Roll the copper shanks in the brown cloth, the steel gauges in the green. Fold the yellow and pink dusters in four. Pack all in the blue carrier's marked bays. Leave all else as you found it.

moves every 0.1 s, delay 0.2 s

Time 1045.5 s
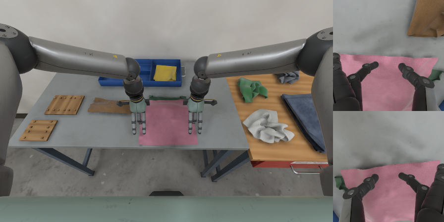C555 R536656355500600502501502400046t500468645i523602629m500531647r477602629e588543318 L469656354500600502499498600046t500532645i523398629m500469647r477398630e417542319 E500554

hold
hold
hold
R500501499 L500500500
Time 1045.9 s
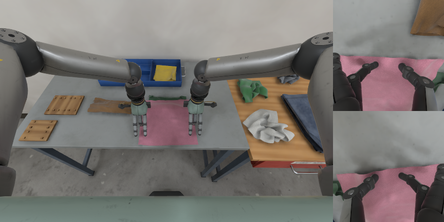C555 R537659355500600501500501400046t500468645i523602629m500531647r477602629e588546318 L470659354500600502499498600046t500532645i523398629m500469647r477398630e419545319 E500554

R500503500 L500502500
R500505499 L500504499
R500505499 L500505499
R500504499 L499504499
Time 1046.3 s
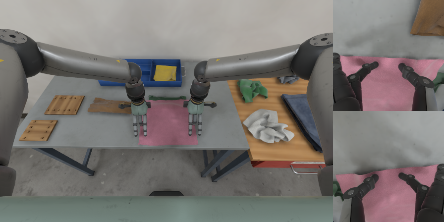C555 R537660355500600502500502400046t500468645i523602629m500531647r477602629e587546319 L470660354500600502499498600046t500532645i523398629m500469647r477398630e419545320 E500554

R500503499 L499503499
R500503499
hold
hold
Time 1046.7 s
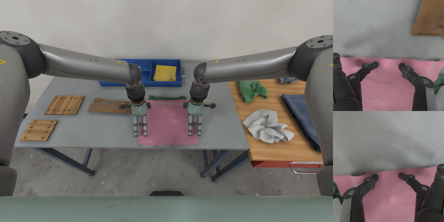C555 R537662356500600501500501400045t500468645i523602629m500531646r477602629e587548319 L470661355500600502499498600046t500532645i523398629m500469646r477398630e419546320 E500554

hold
R500502499500499499500m500500501 L500503499499501500500
R499503499499499499500 L499504499
L499504499499500500500
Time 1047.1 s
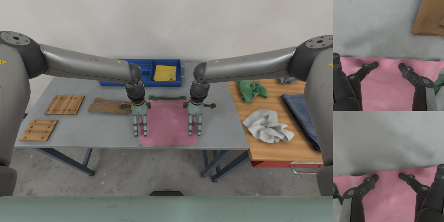C555 R537662356500600501500501400045t500468645i523602629m500531646r477602629e587548319 L470661355500600501499499600046t500532645i523398629m500469646r477398630e419546320 E500554

R500503499499500500500m500500501 L499505498498500500500t500501500
hold
Rm500500501 Lm500501501
hold
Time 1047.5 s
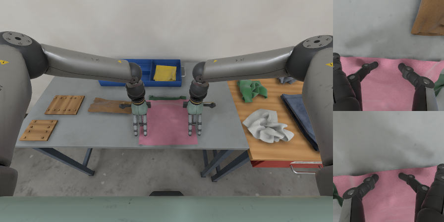C555 R536662356500600499501499400045t500468645i523602629m500531646r477602629e586548320 L470661355500600500500500600046t500532644i523398629m500469646r477398630e420546321 E500554

Rt500499499
Rt500501500m500499501 Lt500500501m500502501
Rt500503500m500496500r500499501 Lt500498500m500505499
Rt500508499i500496504m500489498r500497503 Lt500491499i500504504m500514497r500502502
R500503500500500500500t500513497i500494505m500482495r500494505 Lt500486497i500506505m500522494r500505505
R500503499t500515496i500494505m500480494r500494505 Lt500485497i500506505m500520494r500508507
Rt500512498i500494505m500488497r500494505 Li500506505m500511497
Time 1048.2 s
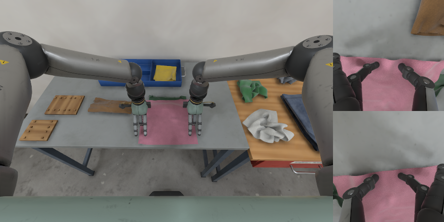C555 R536662356500600499501499400041t500469645i523602630m500527646r477602630e585548320 L470661355500600500500500600039t500531644i523398630m500474646r477399630e420546321 E500554

Rt500506500i500494505m500497501r500494505 Lt500494500i500506505m500502501r500506505
Ri500493505m500503503r500493505 Lt500499502i500507505m500497503r500506504
Rt500499502i500497502m500504503r500496502 Lt500501502i500503502m500495503r500504503
Rt500496502i500503497m500507503r500503497 Lt500505503i500496497m500492503r500496497
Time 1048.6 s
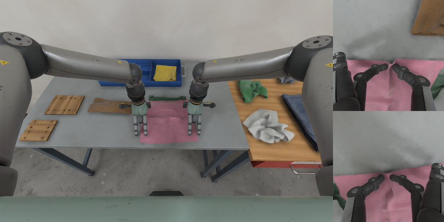C555 R536662356500600499501499400010t500482642i523595636m500510642r477595636e585548319 L470662355500600500500500600008t500517641i523405636m500491641r477406637e420547320 E500554

Rt500492502i500508494m500511503r500511492 Lt500509503i500491493m500488503r500491493
Rt500491502i500510492m500512502r500512491 Lt500510503i500492493m500488503r500487490
Rt500491502i500508493m500512502 Lt500511503m500489502r500489491
R500502499t500491502m500510502 Lt500511503i500493494m500490502
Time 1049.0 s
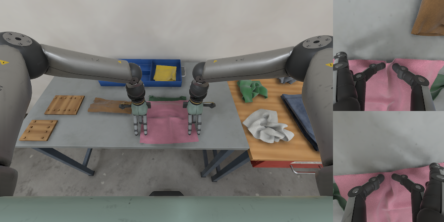C555 R536662356500600499501499400017t500481643i523594636m500516645r477595635e586548320 L470661355500600500500500600016t500518643i523404635m500484645r477408638e420546320 E500554

Rt500492502m500509502 Lt500511503i500494494m500491502r500496496
Rt500492502 Lt500511502m500492501r500498498
Rt500499501m500501501 Lt500502501i500498498m500501500
Rt500505499i500499502m500491498r500499500 Lt500495499i500501501m500509498r500502502
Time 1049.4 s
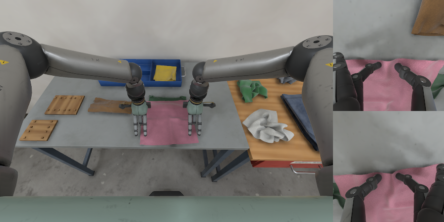C555 R536662356500600499501499400032t500475644i523602629m500525646r477602630e585548320 L470661355500600500500500600031t500524644i523400631m500475646r477398630e420546321 E500554

Rt500512497i500496503m500483495r500496503 Lt500489497i500504503m500518495r500506505
Rt500515495i500494505m500478492r500494505 Lt500485496i500506505m500522493
Rt500513496i500494505m500485495r500494505 Lt500489497i500506505m500514495r500506505
Rt500508499i500494505m500494499r500496503 Lt500493500i500506505m500506499r500506505
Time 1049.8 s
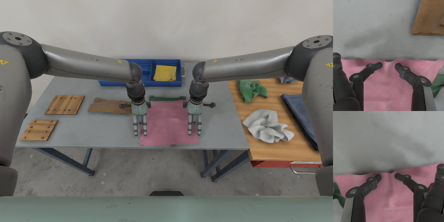C555 R536662356500600500501500400024t500476644i523601630m500519645r477598633e585548320 L470661355500600500500500600023t500522643i523400631m500482644r477400631e420546321 E500554

Rt500502501i500493505m500502503r500496502 Lt500498501i500507505m500499502r500507505
Ri500496503m500503503r500499501 Lt500499502i500504502m500499502r500504503
Rt500497502i500503498m500506503r500505496 Lt500503502i500497498m500495502r500497497
Rt500495503i500509493m500508504r500510492 Lt500506503i500490493m500493503r500492494
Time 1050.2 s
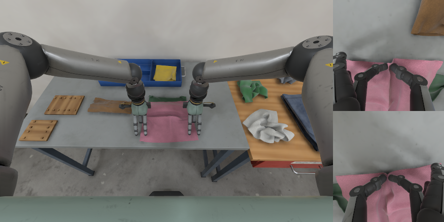C555 R536662355500600499501499400003t500487642i523593636m500507641r477591639e585548320 L470662355500600500500500600003t500513641i523407637m500492642r477407637e420547320 E500554

Rt500494503i500510492m500508504r500511491 Lt500507503i500489492m500492503r500491493
Rt500496502m500504502 Lt500505503m500497502r500492494
Rt500501500i500501499m500497499r500502498 Lt500500501i500499499m500505499r500497498
Rt500505499i500494505m500491497r500495504 Lt500495499i500504503m500513496r500503502
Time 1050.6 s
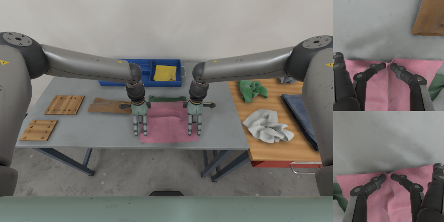C555 R536662355500600499501499400010t500485643i523599632m500513645r477598633e585548320 L470661355500600500500500600009t500514642i523400632m500487645r477402633e420547320 E500554

Rr500494505 Lt500492498i500507506m500515494r500506505
Rt500508498i500494505m500488496r500494505 Lt500491497i500506505m500515493r500506505
Rt500509497i500494505m500488495r500494505 Li500506505m500511495r500506505
Rt500510496i500493505m500486493r500493505 Lt500491497i500506505m500513494r500506505
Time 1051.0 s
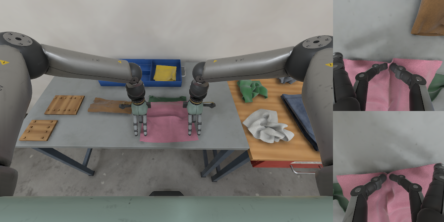C555 R536662356500600499501499400003t500487643i523597633m500508644r477598633e585548320 L470661355500600500500500600001t500512642i523402633m500493643r477402633e420546320 E500554

Rt500510496i500493505m500486493r500493504 Li500505504m500514494r500505504
Ri500496503m500485493r500494504 Li500504503
Rt500510496i500496502r500493504 Lt500490497
Ri500498501r500493504 Lt500490496
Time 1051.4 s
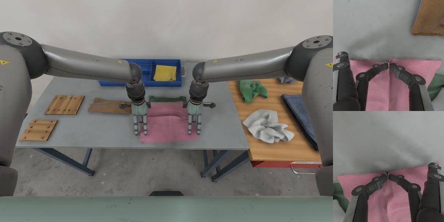C555 R536662356500600499501499400000t500489643i523590639m500507643r477590639e585548320 L470661355500600500500500600000t500511642i523409638m500493643r477409639e420546320 E500554

Rr500495502 Lm500515493
Ri500497502r500496502 Lr500499499
Rr500496501 Lt500490496
Rr500496502 Lr500499499
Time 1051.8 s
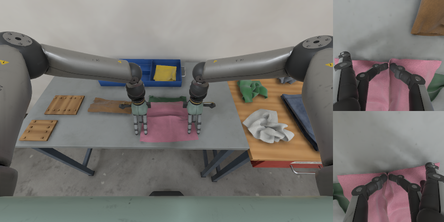C555 R536662356500600499501499400000t500489643i523587641m500506643r477582643e585548320 L470661355500600500500500600000t500511643i523411640m500493643r477412641e420546320 E500554

Ri500499500
Ri500501499
Ri500500499
Ri500498501
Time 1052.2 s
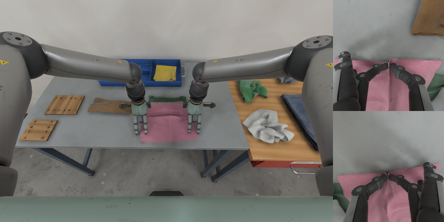C555 R536662356500600499501499400000t500489643i523583643m500506643r477578645e585548320 L470661355500600500500500600000t500511643i523411640m500493644r477416643e420546320 E500554

R500497499i500496502 L499499497
R500489500i500495502 L499491498
R500482501t500511496i500497501m500485493 L500483500499499500500t500489496
R500478501i500497501 L501479500
R500478502 L500479501
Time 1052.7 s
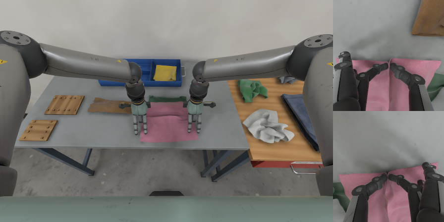C555 R536660355500600499501499400000t500489643i523580644m500506644r477578645e586547319 L470660354500600499500501600000t500511643i523411640m500493644r477416643e419545320 E500554

R499480504t500511495m500484492 L500480503t500489495m500516492e504487500
R499481505 L500480505
R500481506 L500481506
R500481506 L500481506
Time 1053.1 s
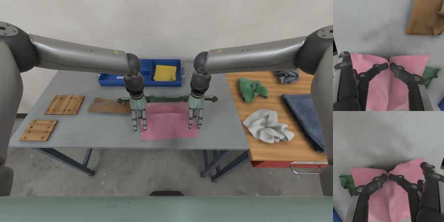C555 R536652357500600499501499400000t500489643i523578645m500507644r477578645e587542319 L470651355500600499499501600000t500511643i523411640m500493644r477416643e419540319 E500554

R500480506 L501480506
R499479505 L501480506
R499480504 L500479505
R500478505 L499478505
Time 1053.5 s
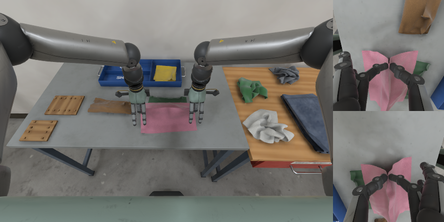C555 R536644360500600499501499400000t500489643i523578645m500507644r477578645e587538318 L470643358500600499499501600000t500511643i523411640m500493644r477416643e419535318 E500554

R500476505e494486499 L500476506
R500475505e493485499 L500475505
R500475505 L500474505
R500476504 L500476504
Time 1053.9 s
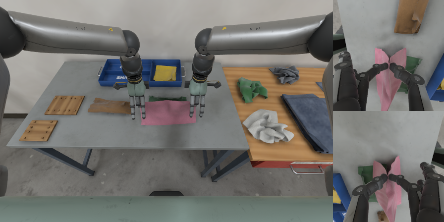C555 R536634362500600499501499400000t500489643i523578645m500507644r477578645e586532317 L470634361500600498499502600000t500511643i523411640m500493644r477416643e419530317 E500554

R500478503 L500478504m500517492
R500482503 L500482503
R500487502 L500487502t500489495
R500492500 L500493500
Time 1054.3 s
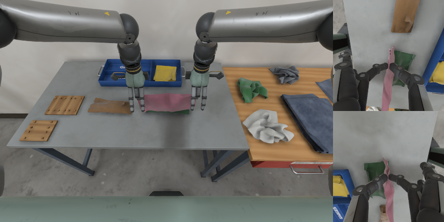C555 R536624365500600499501499400000t500489643i523578645m500507644r477578645e585526316 L470624364500600498499502600000t500511643i523411640m500493644r477416643e420525316 E500554

hold
hold
hold
hold
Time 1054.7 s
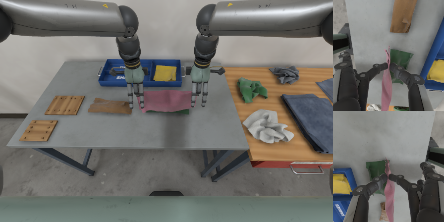C555 R536620366500600499501499400000t500489643i523578645m500507644r477578645e585525316 L470620364500600498499502600000t500511643i523411640m500493644r477416643e420523316 E500554

hold
hold
hold
hold
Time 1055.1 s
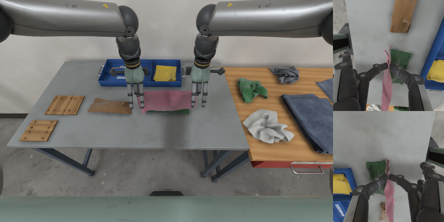C555 R536620366500600499501499400000t500489643i523578645m500507644r477578645e585525316 L470620364500600498499502600000t500511643i523411640m500493644r477416643e420523316 E500554

hold
hold
hold
R500499499
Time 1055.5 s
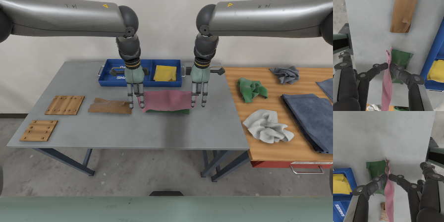C555 R536620366500600499501499400000t500489643i523578645m500507644r477578645e585525316 L470620364500600498499502600000t500511643i523411640m500493644r477416643e420523316 E500554

hold
hold
hold
hold
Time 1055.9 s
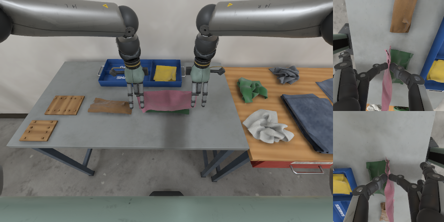C555 R536620366500600499501499400000t500489643i523578645m500507644r477578645e585525316 L470620364500600498499502600000t500511643i523411640m500493645r477416643e420523316 E500554

hold
hold
hold
hold
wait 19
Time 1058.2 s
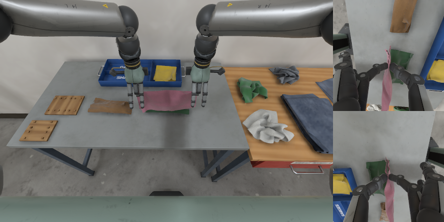C555 R536620366500600499501499400000t500489643i523578645m500507644r477578645e585525316 L470620364500600498499502600000t500511643i523411640m500493645r477416643e420523316 E500554

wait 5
R500499495 L500499496
R500499491 L500499491
R501499486500501500500 L500499485
R501499480 L500498480
R500499475 L500498475e491497496
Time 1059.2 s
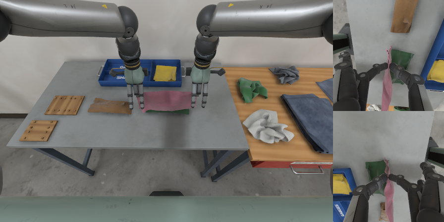C555 R536620364500600499501499400000t500489643i523578645m500507644r477578645e586524315 L470620363500600498499502600000t500511643i523411640m500493645r477416643e419523315 E500554

R500499471 L501499471e490496495
R500499469m500484492 L500499469e489497495
R501499468 L500499468
R501499467 L501499467
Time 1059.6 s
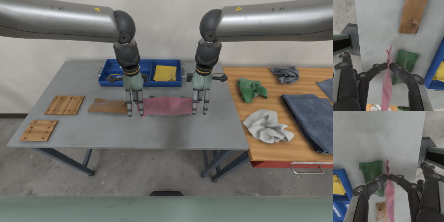C555 R536620354500600499500499400000t500489643i523578645m500507644r477578645e592524313 L470620353500600499499501600000t500511643i523411640m500493645r477416643e414521313 E500554

R500499467 L501499467
R500499468e509495494 L500499468
R501499470e505491494 L500499470
R500500472e503489494 L500500472
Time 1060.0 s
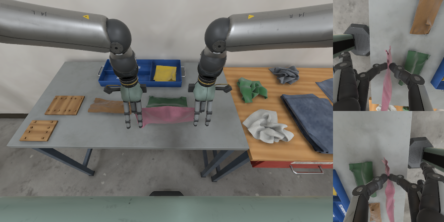C555 R536620340500600499500499400000t500489643i523578645m500507644r477578645e598524310 L470620339500600499499501600000t500511643i523411640m500493645r477416643e408521311 E500554

R500501472e504492495 L500501472
R500502472 L500502471
R501504472 L500503471
R501506472 L500506472
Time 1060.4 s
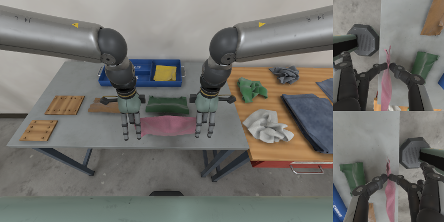C555 R536620328500600499500499400000t500489643i523578645m500507644r477578645e600519308 L470620327500600499499501600000t500511643i523411640m500493645r477416643e405521309 E500554

R500506473 L500507474e500502501
R500507476 L500508477e502500501
R500509480 L500508480t500488495e502503502
R500512485 L501512484e502509505
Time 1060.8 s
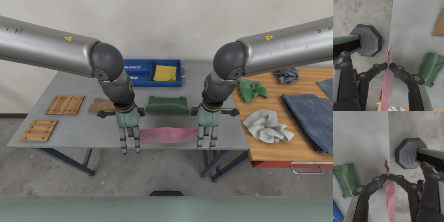C555 R536623316500600499500499400000t500489643i523578645m500507644r477578645e602521307 L470623315500600499499501600000t500511643i523411640m500493645r477416643e404522309 E500554

R500516487 L501516487
R500522490 L500522490m500518491
R500525491e498524508 L499526491
R500523494 L500524494
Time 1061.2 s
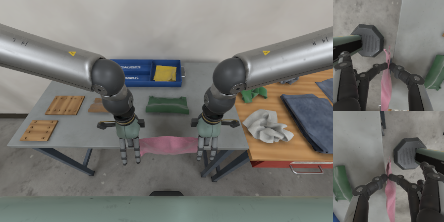C555 R536629310500600499500499400000t500489643i523578645m500506644r477578645e601525309 L470629309500600499499501600000t500510643i523411640m500493645r477416643e405525311 E500554

R500519498 L500519498
R500514508498500500500 L500513508498501500500
R499510518496500501500 L500510518496501500500
R499508524495500501500 L499508524496500500500
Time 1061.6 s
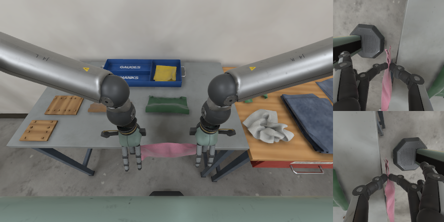C555 R536639307500600498500498400000t500489643i523578645m500506644r477578645e600533312 L470639306500600499499501600000t500510643i523411640m500493645r477416643e407532314 E500554

R500507526495500500500 L499508526496500500500
R500507526496500500500 L500507526496500500500
R500508524497500500500 L500507524496500500500e507503504
R500508522497500500500e488503506 L500508522497500499500e509503504
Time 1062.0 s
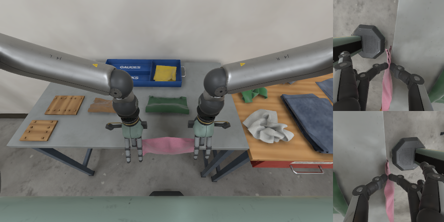C555 R536643317500600491500491400000t500489643i523578645m500507644r477578645e600536313 L470643316500600492500508600000t500510643i523411640m500492645r477416643e407535314 E500554

R499507522497500500500 L500508522497500499500
R499507523497500500500 L499508522497500500500
R499509522496500500500 L500508523496500500500
R500509522496500500500 L500508523496500500500
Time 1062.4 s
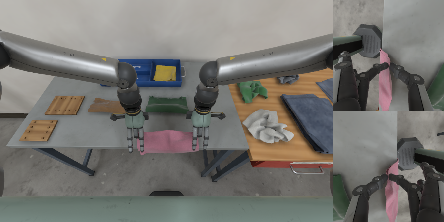C555 R536647328500599486500486401000t500489643i523578645m500507644r477578645e595538315 L470647326500599486500514599000t500510643i523411640m500492645r477416643e410537316 E500554

R500508522496500500500 L500508522496500500500
R500508522496500500500 L500508522496500500500
R500508522496500500500 L499509522496500500500
R499509525495500500500 L499510525496500500500
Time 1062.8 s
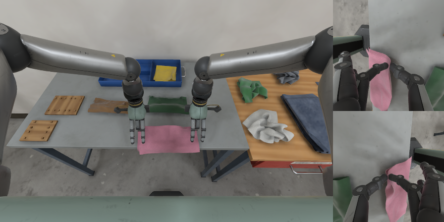C555 R536651338500598479500479402000t500489643i523578645m500507644r477578645e589541318 L470651337500598479500521598000t500510643i523411640m500492645r477416643e416541318 E500554

R499510526495500500500t500511495 L500510526495500500500
R500509523496500500500 L500509523495500501500
R500507518497500499500 L500507518497500500500
R500503509498500499500 L500503509499500500500
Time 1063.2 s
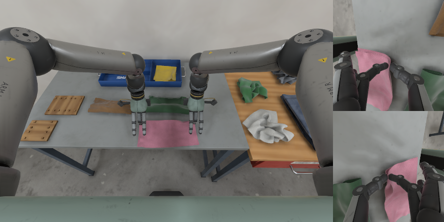C555 R536655349500596471501471404000t500489643i523578645m500507644r477578645e578546321 L470655348500596472500528596000t500510643i523411640m500492645r477416643e427546322 E500554

hold
R500499498
L500499498
hold
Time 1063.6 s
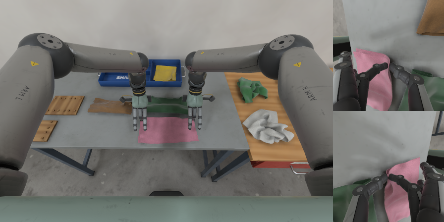C555 R536658354500595468500468405000t500489643i523578645m500507644r477578645e571549322 L470657353500595468500532595000t500510643i523411640m500492645r477416643e433548322 E500554

hold
hold
hold
hold
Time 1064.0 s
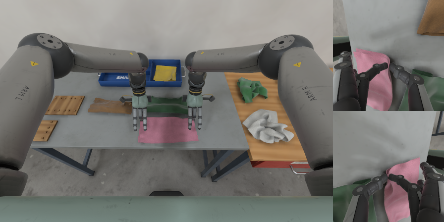C555 R536658354500595468500468405000t500489643i523578645m500507644r477578645e570549322 L470657353500595469500531595000t500510643i523411640m500492645r477416643e433548322 E500554

hold
L500499499499500500500
hold
hold
hold
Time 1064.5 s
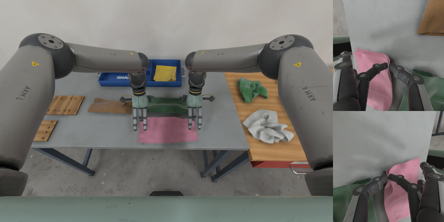C555 R536658354500595468500468405000t500489643i523578645m500507644r477578645e571549322 L470657353500595468500532595000t500510643i523411640m500492645r477416643e434548323 E500554

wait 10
Rt500510496m500485493 Lm500518491
R499499499500500501500t500509496m500487494 L500499499t500492497i500497498m500513494r500492495
R499499500t500508497m500488495 L500500500500499500500t500499500i500496497m500503499r500486490
R500500501t500505498i500506497m500492497r500507497 L500500500t500504501i500489492m500496501r500488491
Rt500499500i500516491m500501500r500514492 L500500500t500505501m500495501r500487489
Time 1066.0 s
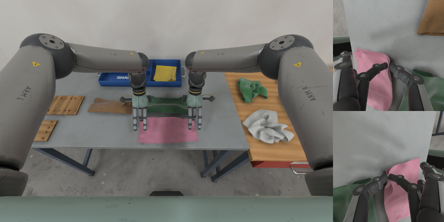C555 R536658354500595468500468405000t500489643i523578645m500507644r477578645e571549322 L470657353500595468500532595000t500510643i523410640m500492645r477415642e434549323 E500554

R500499500t500495501i500518489m500507502r500523485 L500499500t500507501i500491493m500493501r500489491
R500499501i500517489r500518488 L500499500t500503501i500493494m500497501
R501499501t500493502i500512491m500509502r500512491 L500499501t500505500i500496496m500496500
R501500501t500497501m500504501 L500500501t500502500i500497497m500498500r500498498
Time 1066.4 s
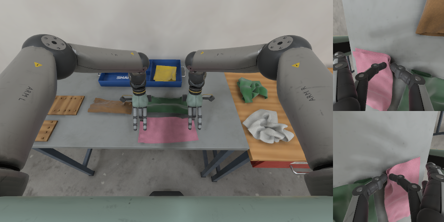C555 R536658355500595468501468405003t500488644i523590638m500509645r477591638e570550322 L470657354500595468499532595009t500514644i523402633m500487646r477403634e435549323 E500554

R500500501t500495500m500505500 L500500501t500505500m500495500
R500499501t500499500i500503497m500501500 L500499501t500502500i500499499m500498500
R500498501t500496500m500504500 L500498501t500504500m500496500r500498498
R500497500501500500500t500498500m500501500 L500497500501500500500t500502500m500499500
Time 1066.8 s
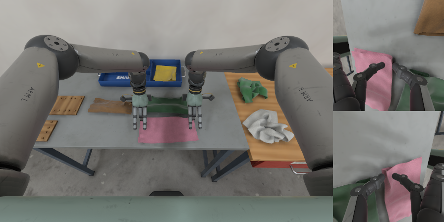C555 R536658356500595468500468405016t500483645i523600631m500516647r477602629e569550322 L470658355500595468499532595016t500518645i523398629m500484647r477399630e436549323 E500554

R500493499502500500500t500495500m500505500 L499493499503500500500t500505500m500495500
R500487498504500500500t500499500m500501500 L499487499504500500500t500502500m500498500
R500483498505500500500t500496500m500504500 L500483498505500500500t500504500m500496500
R500481498506500500500t500498500m500501500 L500481498505500500500t500502500m500499500
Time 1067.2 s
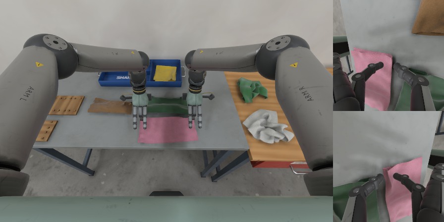C555 R536657357500595469501469405022t500479645i523601631m500519647r477602630e569549322 L470656355500595470499530595023t500521645i523398629m500480647r477400631e434548322 E500554

R501484498505500500500t500495500m500504500 L500484498505500500500t500505500m500496500
R501488498503500500500t500494500m500506500 L500489499t500505500m500495500
Rm500505500 L500494499501500500500
R500498500501500500500
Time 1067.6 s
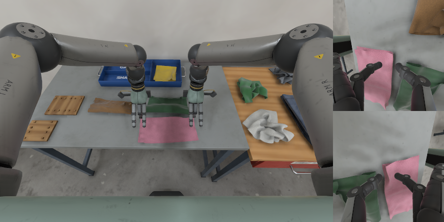C555 R536650357500597477500477403028t500476645i523601631m500522647r477602630e577543321 L470649356500597477499523597030t500525645i523398629m500477647r477399631e428542322 E500554

hold
hold
hold
hold
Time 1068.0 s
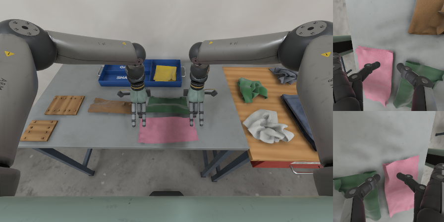C555 R536648357500598479501479402038t500471645i523601631m500527647r477602630e578542321 L470648356500597478499522597038t500529645i523398629m500473647r477399631e427541321 E500554

R499499498500499500500m500501500 L501499497501498500500
R498499499500497500500t500499500 L501499496501496500500t500501500m500499500
R497498499500494501500 L502499494502494500500
R495498499500492501500m500501500 L503498491503492501500m500499500
R493497499500489502500t500499500 L505498488503489501500t500501500e490499498
